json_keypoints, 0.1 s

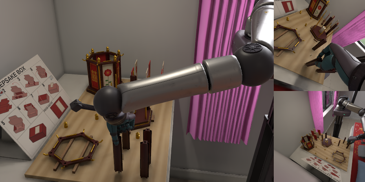R 533 272 167, 0 0 -100, -4 -100 0, 2, tips 15 34 125, 16 58 126, 7 43 69, -10 40 61, -21 40 55. Base. Camera 382 906 696, 12 -87 -48, -99 -13 0
{"arm": {"points": [532.6, 271.9, 287.4, 533.5, 282.9, 167.4, 532.7, 261.1, 167.4], "thumb": [15.0, 33.8, 124.6], "index": [16.3, 58.0, 126.3], "middle": [6.5, 43.3, 69.1], "ring": [-9.6, 40.2, 61.0], "little": [-20.8, 39.7, 55.4]}, "base": [0.0, 0.0, 0.000]}

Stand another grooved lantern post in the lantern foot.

{"arm": {"points": [532.4, 272.4, 307.2, 533.1, 282.4, 187.2, 532.4, 262.4, 187.2], "thumb": [16.3, 44.3, 121.7], "index": [17.8, 47.5, 123.1], "middle": [6.5, 43.2, 67.5], "ring": [-9.6, 40.2, 59.2], "little": [-20.6, 39.7, 54.4]}, "base": [-0.2, -0.2, 0.000]}
